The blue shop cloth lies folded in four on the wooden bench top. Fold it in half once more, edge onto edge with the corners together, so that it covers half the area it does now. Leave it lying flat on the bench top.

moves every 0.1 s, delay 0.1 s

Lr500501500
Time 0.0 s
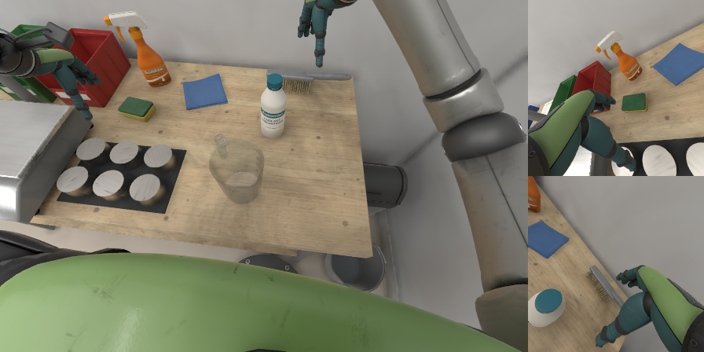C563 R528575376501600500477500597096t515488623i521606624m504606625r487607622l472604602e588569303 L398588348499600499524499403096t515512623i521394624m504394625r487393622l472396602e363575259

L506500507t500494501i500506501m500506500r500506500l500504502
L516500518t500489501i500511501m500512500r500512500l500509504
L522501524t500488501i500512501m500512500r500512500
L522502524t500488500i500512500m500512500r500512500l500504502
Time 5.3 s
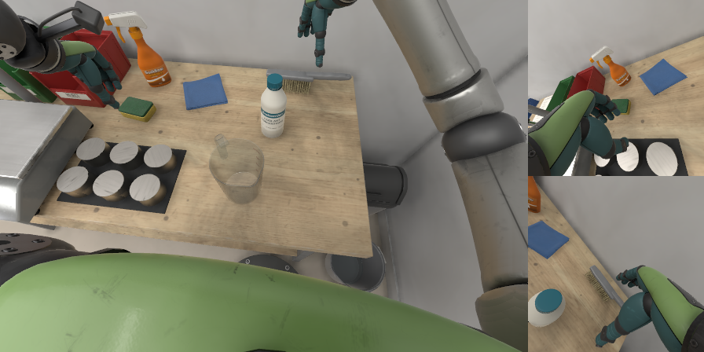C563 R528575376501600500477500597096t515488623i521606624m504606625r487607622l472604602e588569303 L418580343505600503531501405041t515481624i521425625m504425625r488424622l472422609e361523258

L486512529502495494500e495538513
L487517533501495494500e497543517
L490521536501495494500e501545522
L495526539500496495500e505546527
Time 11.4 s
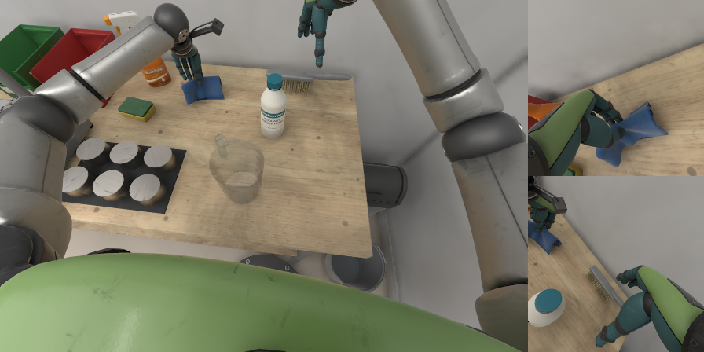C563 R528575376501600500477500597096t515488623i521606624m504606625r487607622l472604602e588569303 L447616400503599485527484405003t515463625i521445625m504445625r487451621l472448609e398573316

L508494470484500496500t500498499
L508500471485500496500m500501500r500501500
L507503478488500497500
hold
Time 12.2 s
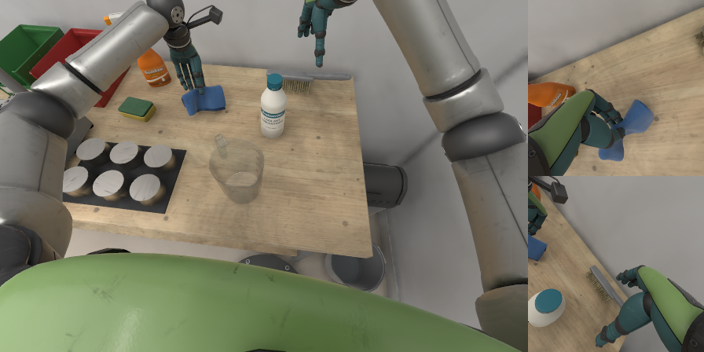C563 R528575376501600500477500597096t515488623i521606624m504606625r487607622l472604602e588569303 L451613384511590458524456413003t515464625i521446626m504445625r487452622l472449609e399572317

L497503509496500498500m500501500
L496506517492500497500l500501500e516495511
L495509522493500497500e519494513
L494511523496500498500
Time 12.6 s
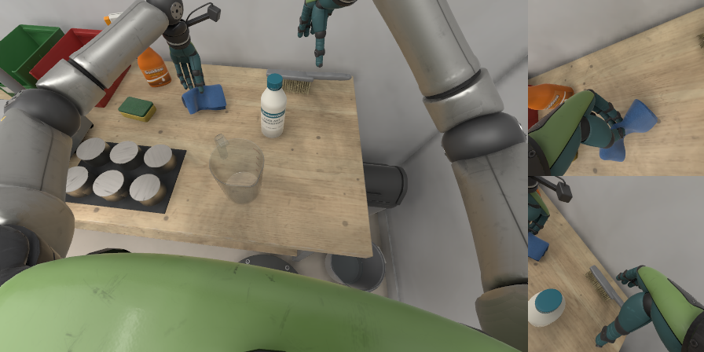C563 R528575376501600500477500597096t515488623i521606624m504606625r487607622l472604602e588569303 L450614387513587452523450416003t515464625i521446626m504445625r487452622l472449609e402571319

L493513522
L494514522
L494514521
L494513521
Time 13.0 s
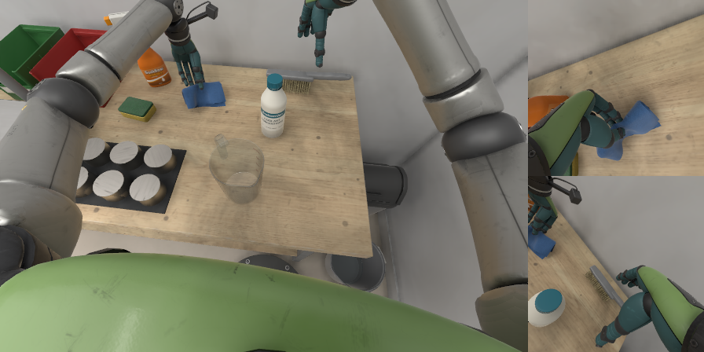C563 R528575376501600500477500597096t515488623i521606624m504606625r487607622l472604602e588569303 L448619397515584448522446419003t515464625i521446626m504445625r487452622l472450609e410570324

L495513518
L496512516
L496509514
L497506510
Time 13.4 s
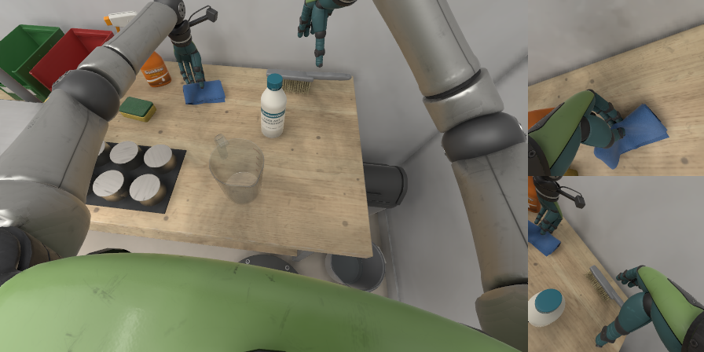C563 R528575376501600500477500597096t515488623i521606624m504606625r487607622l472604602e588569303 L445625405515584448522446419003t515464625i521446626m504445625r487452622l472450609e420569328

L498503505
L499501502
hold
hold
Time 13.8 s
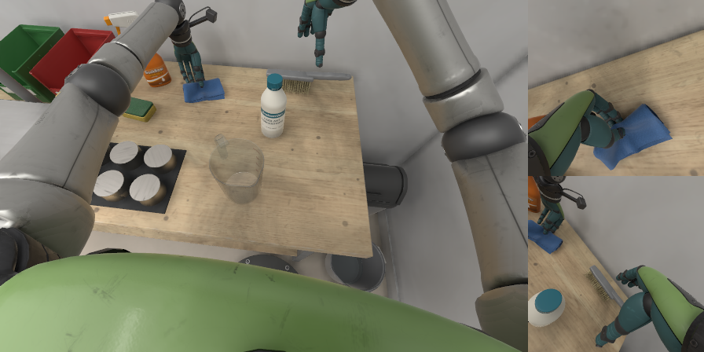C563 R528575376501600500477500597096t515488623i521606624m504606625r487607622l472604602e588569303 L444626408515585449522447418003t515464625i521446626m504445625r487452622l472450609e424568329

L501500500500499501500r500499500l500499500
L501499501501499501500t500502500i500497500m500496500r500493500l499494500
L501498505503500501500t500506500i500491500m500491500r500490500l500486500
L498498508505500502500t500508500i500490500m500490500r500487500l500484500
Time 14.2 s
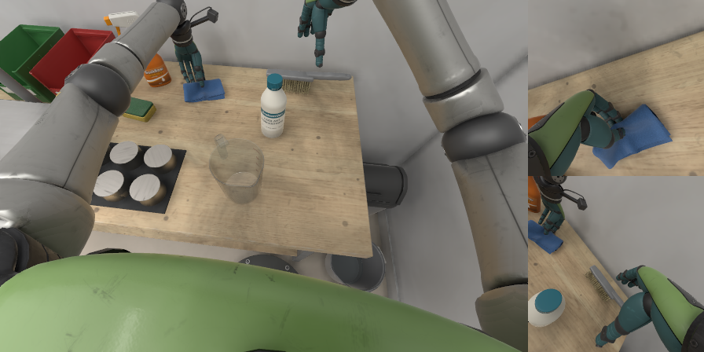C563 R528575376501600500477500597096t515488623i521606624m504606625r487607622l472604602e588569303 L445626408514585450523448418006t515465625i521444626m504443625r487447622l472446609e424568329

L497494510510500503500r500492499l501490500
L496490510515500504500r500493500l501495500
L495486503517500505500
L495484495518500505500
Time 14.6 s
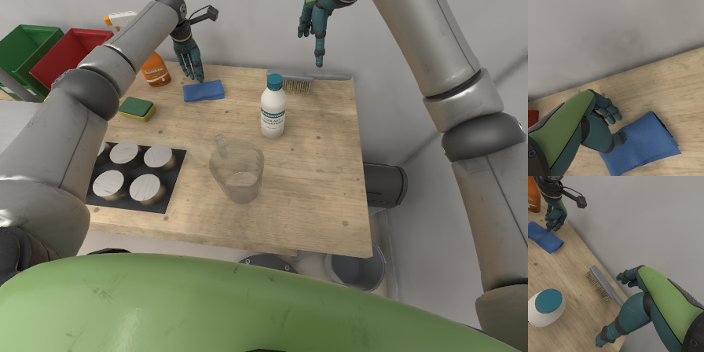C563 R528575376501600500477500597096t515488623i521606624m504606625r487607622l472604602e588569303 L443623413509593465525464410022t515472625i521435626m504435625r487436621l473433609e419569327

L495487484518500505500r500499500
L497494475517500504500e455505473
L499502471515500504500
L501508472512500503500
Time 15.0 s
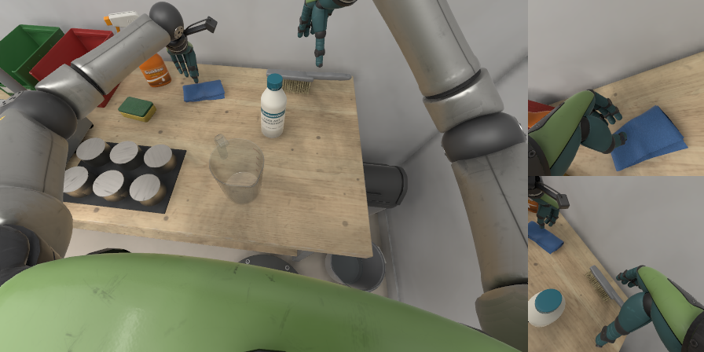C563 R528575376501600500477500597096t515488623i521606624m504606625r487607622l472604602e588569303 L441619406502600491527491404022t515472625i521435626m504435625r487434621l473433609e399572317

L502515478507500501500
L501517487
L501515495
L500512499
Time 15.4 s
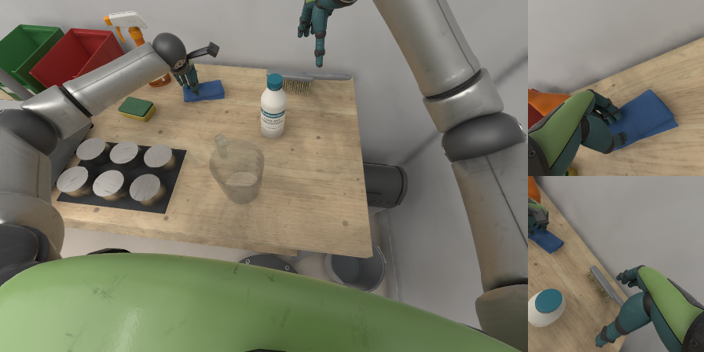C563 R528575376501600500477500597096t515488623i521606624m504606625r487607622l472604602e588569303 L441624399500600501528501404022t515472625i521435626m504435625r487434621l473433609e391575310

L500507500
hold
hold
L500490500500501501500t499504499i500495499m500495500r500496500l500495500
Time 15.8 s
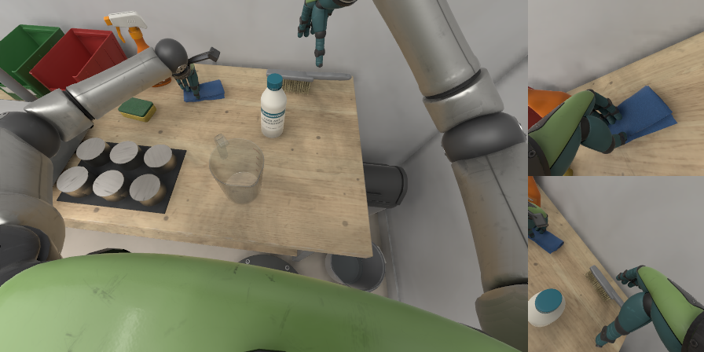C563 R528575376501600500477500597096t515488623i521606624m504606625r487607622l472604602e588569303 L441627399500600500527500404022t515472625i521435626m504435625r487434621l473433609e391576309

L500478500t499511499i499488499m500488500r500490500l500490500
L500464499t500515500i499484500m500485500r500488500l500485500
L501456496t500515500i500486500m500486500r500487500l500486500e495482503
L502452492m500492500r500490500e494480502
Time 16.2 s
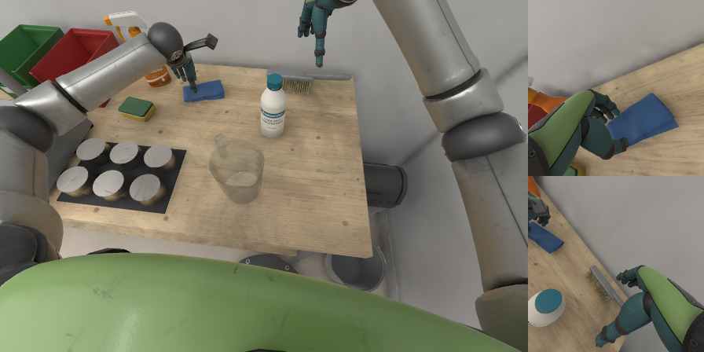C563 R528575376501600500477500597096t515488623i521606624m504606625r487607622l472604602e588569303 L441616398499600501527501404048t515484624i521421625m504421625r487423622l473419610e390574310

L503453488t500504500e495482501
L504460487
L503470488
L502484493
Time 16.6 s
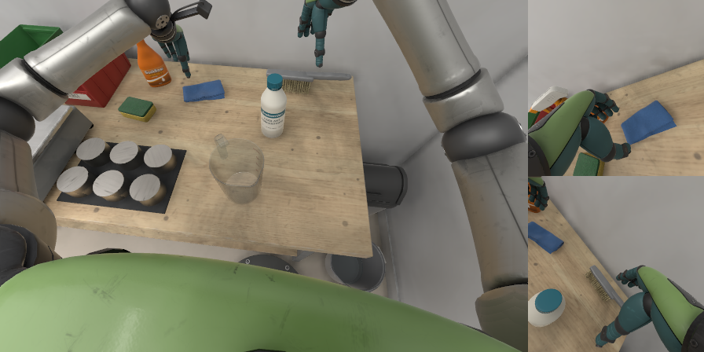C563 R528575376501600500477500597096t515488623i521606624m504606625r487607622l472604602e588569303 L442598393499600501527501404060t515491624i521416625m504416625r487415622l473413609e388566310

hold
L501500500
hold
hold
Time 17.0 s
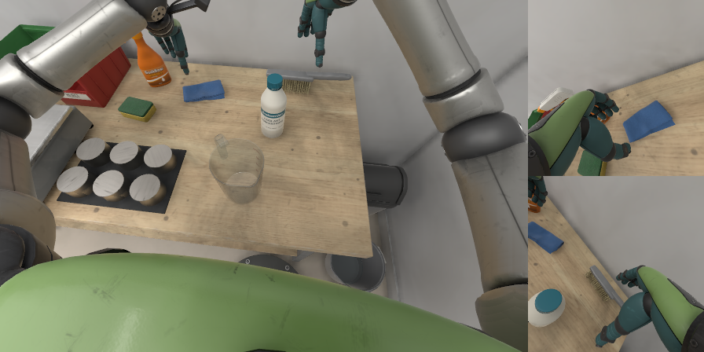C563 R528575376501600500477500597096t515488623i521606624m504606625r487607622l472604602e588569303 L443595392499600500527501404060t515491624i521416625m504416625r487415622l473413609e388565310

hold
hold
hold
hold
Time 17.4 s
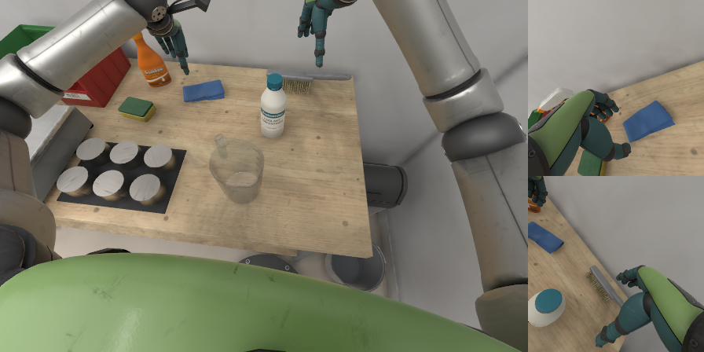C563 R528575376501600500477500597096t515488623i521606624m504606625r487607622l472604602e588569303 L443595392499600500527501404060t515491624i521416625m504416625r487415622l473413609e388565310

hold
hold
hold
hold
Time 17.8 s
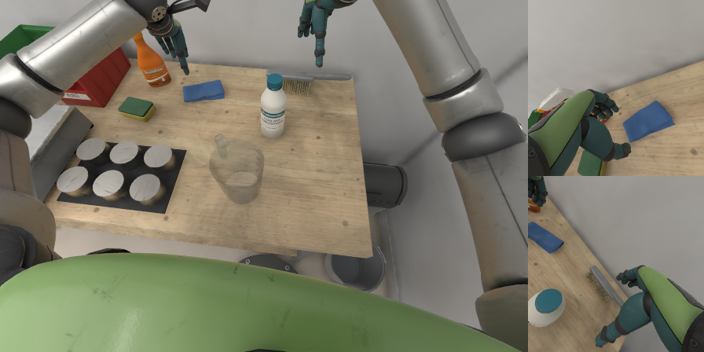C563 R528575376501600500477500597096t515488623i521606624m504606625r487607622l472604602e588569303 L443595392499600500527501404060t515491624i521416625m504416625r487415622l473413609e388565310

done
